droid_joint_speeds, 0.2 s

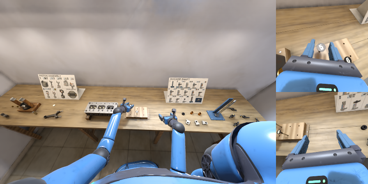R joints 22 -20 121 18 -54 157, 461 -308 168, 76 -4 -65, -5 -100 0, 94. L joints -16 15 72 28 -38 145, 649 -13 115, 64 -48 -60, -60 -80 0, 47. Torso joints 801. Base. Camera 108 -11 906, 66 -10 -74, -15 -99 0

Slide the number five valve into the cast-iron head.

[0.00, 0.00, 0.00, 0.00, 0.00, 0.00, 0.00, 0.00, 0.00, 0.00, 0.00, 0.00, 0.00, 0.79, 0.000, 0.000, 0.000, 0.00]
